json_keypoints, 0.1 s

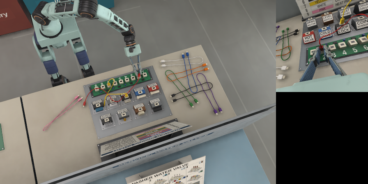R 456 451 56, 79 -1 -62, -1 -100 -1, 15. Base. Camera 1128 153 1550, -33 15 -93, 34 94 3
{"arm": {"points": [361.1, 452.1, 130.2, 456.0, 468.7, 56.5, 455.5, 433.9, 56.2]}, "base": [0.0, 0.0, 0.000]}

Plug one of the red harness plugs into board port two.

{"arm": {"points": [362.1, 452.1, 120.5, 455.8, 461.5, 45.5, 455.6, 441.1, 45.3]}, "base": [0.2, 0.2, 0.000]}
